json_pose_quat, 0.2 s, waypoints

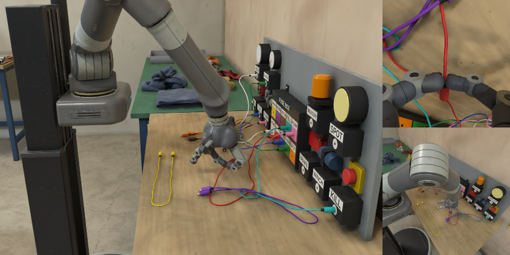R 476 -125 57, 19 26 -95, -71 70 5, 1, tips 0 -15 157, 30 113 166, 0 9 159, -30 110 168. Base. Camera 294 -1254 573, 6 95 -32, 100 -7 -1
{"arm": {"position": [0.476, -0.125, 0.057], "rotation": [0.140, -0.376, 0.913, 0.082], "gripper": 0.001, "thumb": [0.000, -0.015, 0.157], "index": [0.030, 0.113, 0.166], "middle": [0.000, 0.009, 0.159], "ring": [-0.030, 0.110, 0.168]}, "base": [0.000, 0.000, 0.000]}

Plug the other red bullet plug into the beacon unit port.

{"arm": {"position": [0.488, -0.144, 0.109], "rotation": [0.145, -0.318, 0.934, 0.078], "gripper": 0.000, "thumb": [0.000, -0.011, 0.155], "index": [0.030, 0.105, 0.171], "middle": [0.000, 0.001, 0.155], "ring": [-0.030, 0.102, 0.173]}}
